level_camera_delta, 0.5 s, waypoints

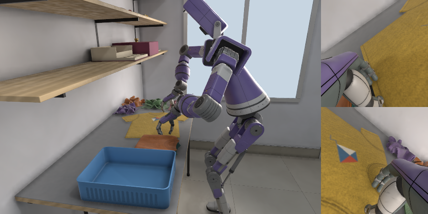R 39 539 1518, -1 100 0, -100 -1 6, 39, tips 15 23 124, 21 78 125, 4 75 125, -12 77 122. L 17 540 1129, 0 100 0, 100 0 -6, 34, tips 15 -26 123, 21 -77 125, 4 -74 125, -12 -77 122. Base. Camera 569, -1 32 95, 100 3 0

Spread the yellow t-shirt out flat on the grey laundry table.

R500514499499500502505t500495500i500498501m500502500r500500500 L499513502500500502509t499508501i500501500m500498501r500500500 B500500500
